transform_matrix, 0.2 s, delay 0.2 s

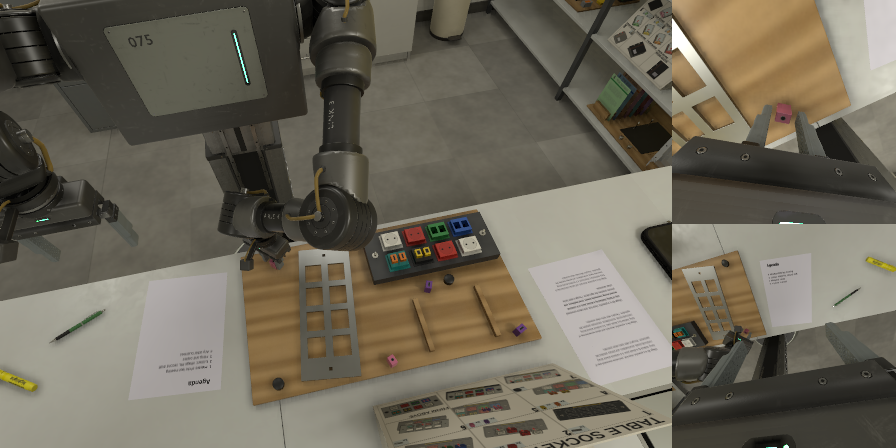R 367 -202 428, 0 0 -100, 0 -100 0, 110. L 240 26 43, 0 0 -100, -70 -72 0, 34. Base. Camera 745 130 935, -54 7 -84, 20 98 -4
right matrix: 1.000 0.000 -0.001 0.367 0.000 -1.000 0.000 -0.202 -0.001 0.000 -1.000 0.428; gripper: 0.110
left matrix: 0.717 -0.697 -0.004 0.240 -0.697 -0.717 0.001 0.026 -0.003 0.002 -1.000 0.043; gripper: 0.034
base: 0.000 0.000 0.000

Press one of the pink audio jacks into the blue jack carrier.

right matrix: 1.000 0.000 0.000 0.367 0.000 -1.000 0.000 -0.202 0.000 0.000 -1.000 0.428
left gripper: 0.012
